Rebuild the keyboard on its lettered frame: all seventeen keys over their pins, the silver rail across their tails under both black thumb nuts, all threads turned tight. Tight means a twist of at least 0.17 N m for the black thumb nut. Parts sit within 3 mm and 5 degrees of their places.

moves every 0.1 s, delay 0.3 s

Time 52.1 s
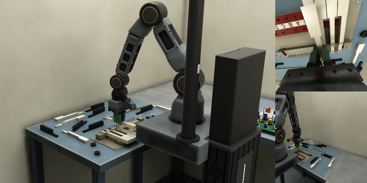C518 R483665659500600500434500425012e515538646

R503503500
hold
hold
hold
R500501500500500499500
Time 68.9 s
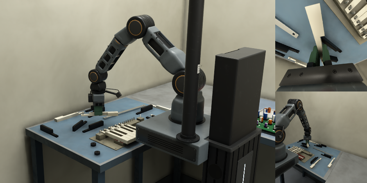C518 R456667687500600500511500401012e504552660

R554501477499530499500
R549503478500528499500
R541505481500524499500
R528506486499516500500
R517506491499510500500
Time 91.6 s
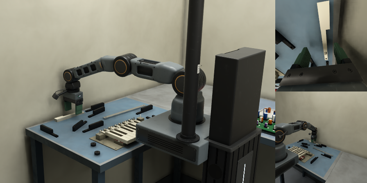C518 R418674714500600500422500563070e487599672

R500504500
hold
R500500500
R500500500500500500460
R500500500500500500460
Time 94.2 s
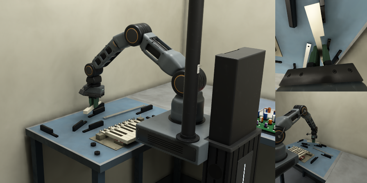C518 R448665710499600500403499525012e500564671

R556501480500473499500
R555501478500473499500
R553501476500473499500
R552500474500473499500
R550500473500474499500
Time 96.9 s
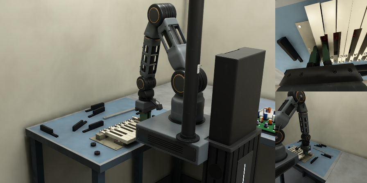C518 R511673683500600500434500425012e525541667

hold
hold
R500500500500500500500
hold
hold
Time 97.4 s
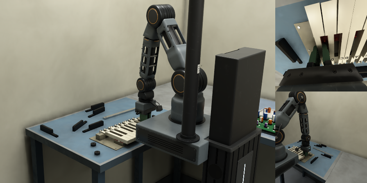C518 R511675683500600500434500425012e524542668

hold
R500500500500500500510
R500500500500500500505
hold
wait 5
R499492501501501500500
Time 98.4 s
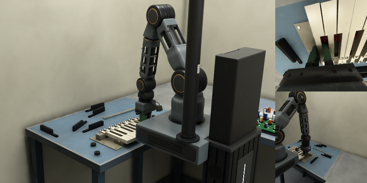C518 R511675683500600500434500425017e524542668

R496484502501502500500
R488480505500506500500
R478481509500511500509
R465488513500517500500
R455496514500521500500
R447500513499523500500
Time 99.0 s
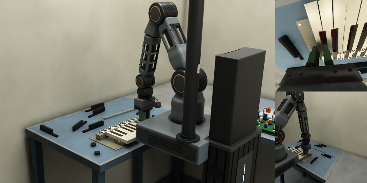C518 R509669684500600500431500428017e526539664

R444500511499524501500
R442500507500525501500
R441500504500526501500
R440500500500525500500
R439500496500525500500
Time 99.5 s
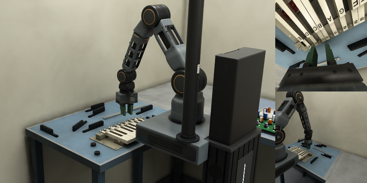C518 R485666690501600500409501458026e517543663

R438500492500525501500
R438501489500525501500
R442505487500523501500
R451509486500520501500
R466512489500514501500
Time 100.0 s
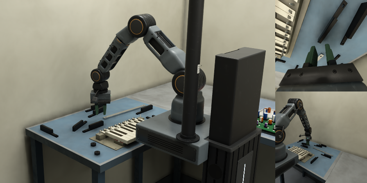C518 R453666689501600500400501503026e502554661

R479511493500508501500
R490507497500504501500
hold
hold
hold
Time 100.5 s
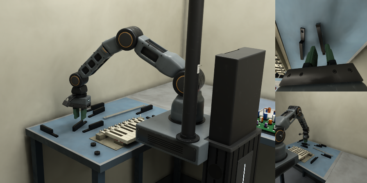C518 R431671682500600500406500533026e491567658

hold
hold
R501509500
R502517499
R501517499
R500510500
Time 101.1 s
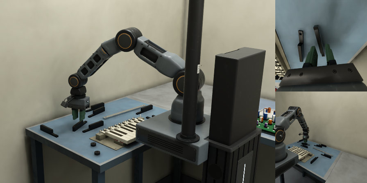C518 R430671682500600500406500534026e490567658

R500504500
hold
hold
R500500500500499500474
hold
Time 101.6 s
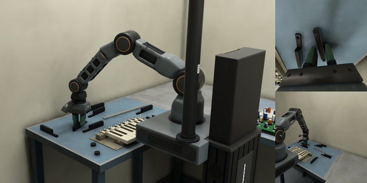C518 R430678682500600500406500534026e489571659

hold
hold
hold
hold
hold
hold
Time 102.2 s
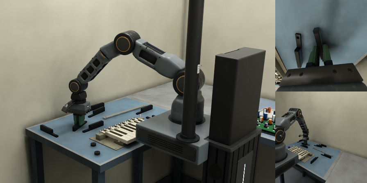C518 R430678682500600500406500533012e489571659

R505489495499496500500
R511477488499491500500
R521465477499482500500
R530462467498473500500
R540472459497466500500
R546486456496462499500
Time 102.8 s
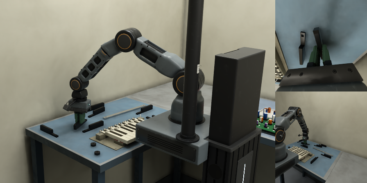C518 R432673680500600499404500528011e491566657

R550496457496459498500
R551500460497460498500
R548504465497463498500
R542507471497468498500
R531508481498477498500
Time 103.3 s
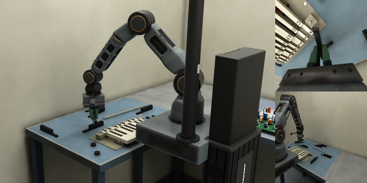C518 R453661660502600495405500467011e505546647

R520508489499486499500
R509505495499493499500
hold
hold
hold
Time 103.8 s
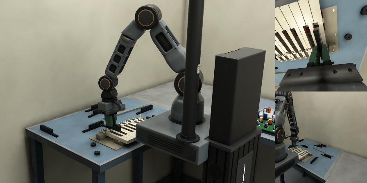C518 R473664648507600493432500427011e510541642

hold
R501502500
R501504501501500499500
R501505501
R500505500
R500504500
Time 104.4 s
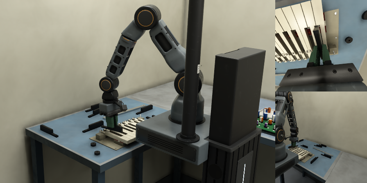C518 R474666647508599493434500425011e510541642

R500503500
R500504500501500501500
R500505500502500503500
R501506499502500503500
R501505500503500503500
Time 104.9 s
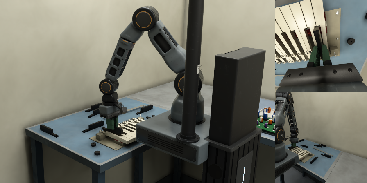C518 R474668648509599494434501425011e508543642

R500505500503500503500
R500506500503500503500
R500506500502500502500
R500503500501500501500
hold
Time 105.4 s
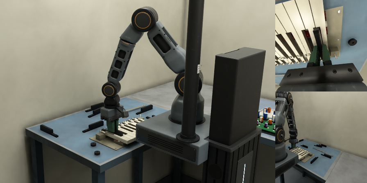C518 R474671647503600499434501425011e507543641

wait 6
R500500500500500500510
R500500500500500500505
hold
hold
hold
hold
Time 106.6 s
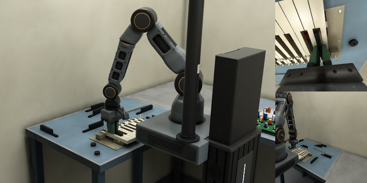C518 R474672647501600500434501425011e506544641

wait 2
R500494501
R498489501500497500500
R492487502500490500500
R485488503500482500510
R477492505500473500500
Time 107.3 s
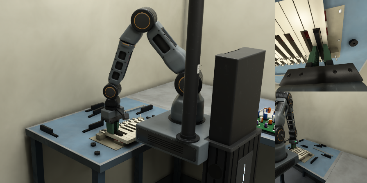C518 R474671647501600500434501425016e507543641

R471497506500466500500
R468500507500462500500
R466500507500459500500
R466500507500459500500
R466500507500459501500
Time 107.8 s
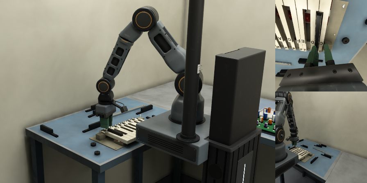C518 R465666649501600500466501406025e507543641

R466500507500459501500
R466500507500459500500
R466500507500459500500
R466500507500459501500
R467500507500459501500
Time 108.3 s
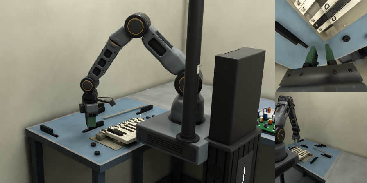C518 R447666652501600501539500408026e499550642

R466500507500459500500
R466500507500459500500
R466500507500459501500
R467500507500459501500
R467500507500459500500
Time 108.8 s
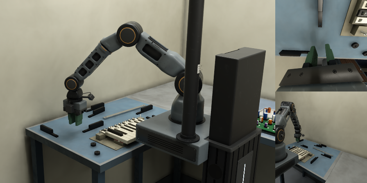C518 R429666656501600500591500459026e491560644

R467500506500460500500
R467501506500460500500
R469505506500463501500
R473509505500468501500
R481512504500477501500
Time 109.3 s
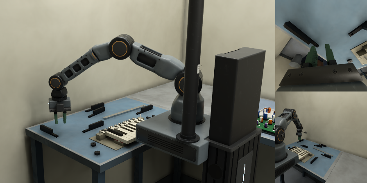C518 R411667659501600500595499532026e483575646

R489511502500486500500
R495507501500494500500
R498502501
R499499501500500501500
hold
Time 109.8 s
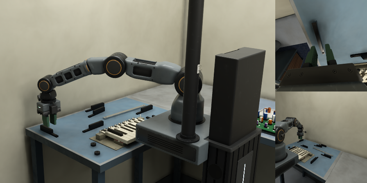C518 R399671661501600500568500573026e478594646

R500500500
R500502500
R501509499
R501516499
R501515499
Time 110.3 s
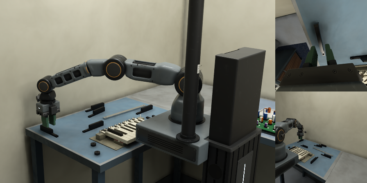C518 R398672661500600500567500575026e477595647

R500509500
R500504500
hold
hold
R500500500500499500474
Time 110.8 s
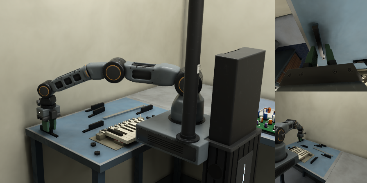C518 R399677661500600500567500575026e477599647

hold
R500500500500500500500
hold
hold
hold
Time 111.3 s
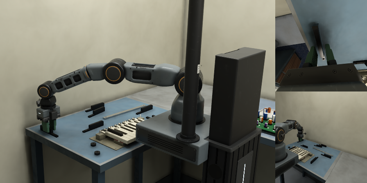C518 R398678661500600500566500575026e477600647

hold
hold
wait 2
R504489500500504500500
R509477500500510500500
R517464501501520501500
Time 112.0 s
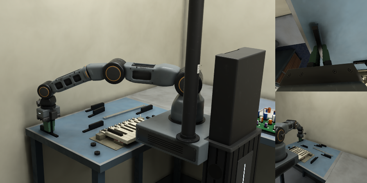C518 R398678661500600500566500575011e477600647

R525461500501528500500
R532470500501535500500
R536485499501540500500
R538495499501543500500
R537499499501543499500
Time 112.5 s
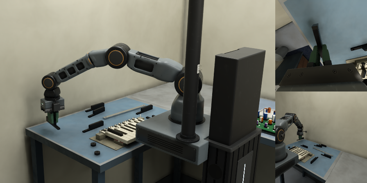C518 R405665661499600501584500555011e481580646

R538500499501544499500
R537501498501544499500
R537500497501543499500
R537500497501543499500
R537500496501543499500
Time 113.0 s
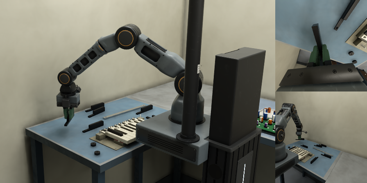C518 R424661661500600503598500482011e491561645

R537500496501543499500
R537500496501543498500
R537500495500543498500
R537500494500544498500
R536499494500543499500
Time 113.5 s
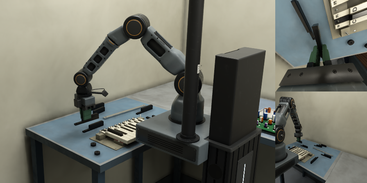C518 R444661659504600504557501418011e499550644

R537500494500543498500
R536501493499542498500
R532505493499539499500
R527508494499533499500
R520511496500524499500
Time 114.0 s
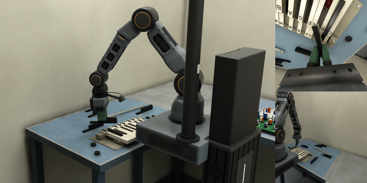C518 R463661657508600499482501402011e508543644

R512511498500515499500
R505507499
hold
R500500500500500500500
hold
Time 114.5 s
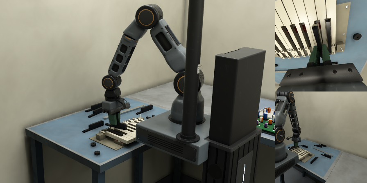C518 R476665654508599494435501424011e511541645

hold
R500500500
R501501499
R501503499
R500504500
R500504500
R500504500
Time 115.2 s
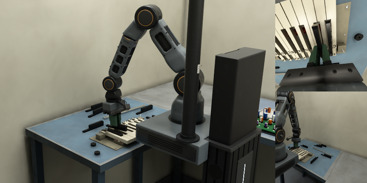C518 R477666654508599494434501425011e510541645

R500504500501500501500
R500505500502500502500
R501505500503500503500
R501505500503500503500
R501505500503500503500
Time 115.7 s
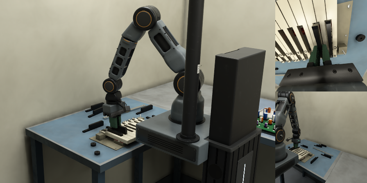C518 R477669654507600495434501425011e509542646

R500506499503500503500
R500505499502500502500
R500502500501500501500
hold
hold
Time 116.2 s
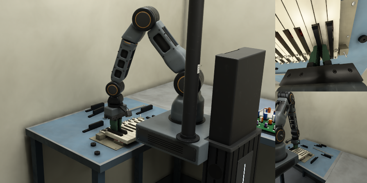C518 R477672654502600500433501425011e508543645

hold
hold
hold
hold
hold
R500500500500500500510
R500500500500500500505
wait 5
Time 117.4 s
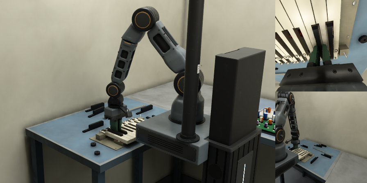C518 R477672654501600501434501425013e507543645

hold
R498490502500496500500
R495480504500492500510
R490476508500484500500
R485478512500476500500
R479486516500470500500
R477495517500467500500
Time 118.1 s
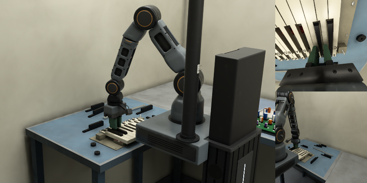C518 R476668655501600501438501422016e510541644

R477500518500465500500
R477500520500464500500
R478500521500464500500
R478500521500464500500
R478500521500464501500
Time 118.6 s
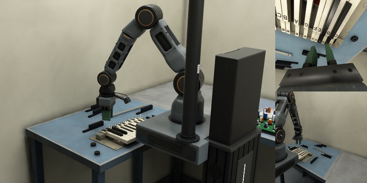C518 R465662662501600501487501401026e510542647

R479502521500464501500
R482510520500467500500
R485518518500472500500
R489522512500480500500
R493522507500488500500
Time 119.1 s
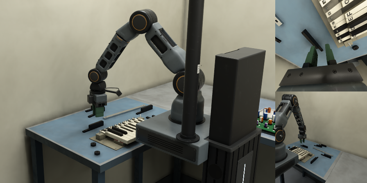C518 R454662673500600500550500413026e505547652

R497514504500494500500
hold
R500500500
hold
hold
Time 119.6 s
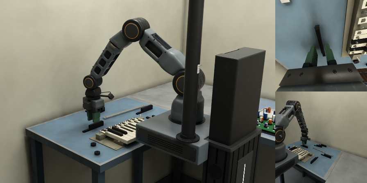C518 R448672679501600500575499434026e498557657

hold
R501508500
R501515499
R501515499
R500509500
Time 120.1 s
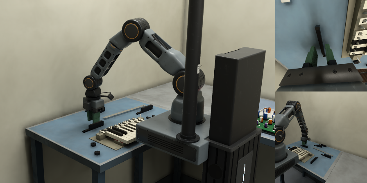C518 R448672679500600500575500434026e498557657

R500504500
R500502500
hold
R500500500500500501474
hold
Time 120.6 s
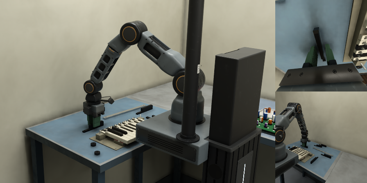C518 R449677678501600500575499434026e495560658

hold
hold
hold
hold
hold
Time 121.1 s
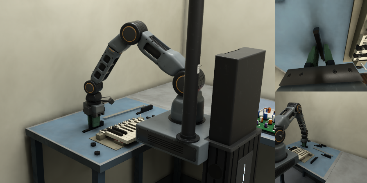C518 R449678678500600500575500434016e496560658

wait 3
R504489498501504499500
R509477496501510499500
R516467492501519499500
R523465488501528499500
R529475485501536498500
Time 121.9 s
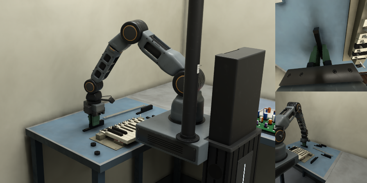C518 R449675678500600501572500431011e496559658

R533488482500541497500
R534498482500543497500
R533500482500543497500
R534500482499544497500
R534501482499543497500
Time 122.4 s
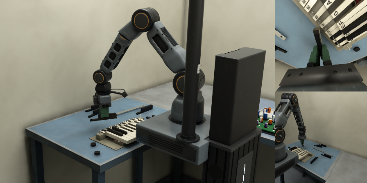C518 R463663671504600501521500402011e507545652

R531503484499539497500
R526505486499533498500
R518506491499524499500
R512506495499515499500
R505504497499507499500
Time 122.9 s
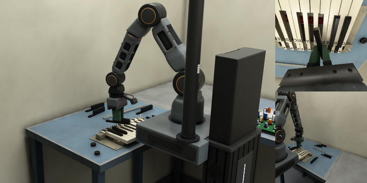C518 R481663662508600496449501414011e514540648

R502502499
hold
hold
hold
R500501500
R500502500501500500500
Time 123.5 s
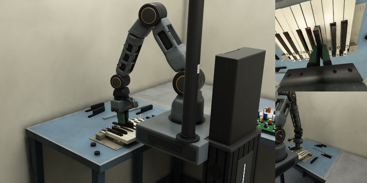C518 R485666660508599494434501425011e515539649

R500503500
R500504500
R500504500
R499504501
R500504500501500501500
R501505500502500503500
